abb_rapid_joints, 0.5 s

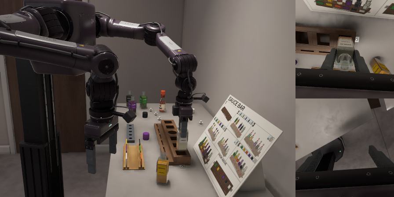R joints 116 93 -132 127 -78 -11 -46, 310 -372 1056, 0 0 -100, -19 -98 0, 110. L joints 86 1 -111 62 -69 6 -14, 530 -8 1004, 0 1 -100, 23 -97 0, 39. Torso joints 915. Base. Camera 529 -1023 1432, -14 95 -27, 99 15 3
T_ROB_R: MoveAbsJ [116.0,93.4,-131.9,126.6,-77.7,-10.7,-46.3], vmax, fine, tool0;
T_ROB_R: g_MoveTo 110.0;
T_ROB_L: MoveAbsJ [85.9,1.2,-110.9,62.1,-69.4,5.5,-14.3], vmax, fine, tool0;
T_ROB_L: g_MoveTo 39.3;
Set_torso [915.5];
Set_base [0.0,0.0,0.0];

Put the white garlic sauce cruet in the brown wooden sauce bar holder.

T_ROB_L: MoveAbsJ [85.1,1.3,-111.2,62.1,-68.8,5.0,-14.3], vmax, fine, tool0;
T_ROB_L: g_MoveTo 29.4;
